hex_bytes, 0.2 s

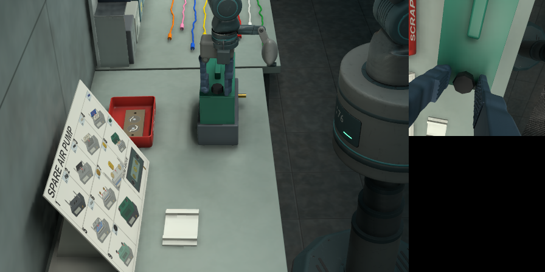R 29 968 1484, 0 100 0, 100 0 -10, 41. Camera 1146, -1 60 80, 100 2 0

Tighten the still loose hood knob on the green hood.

8567F48037F28113F88BA
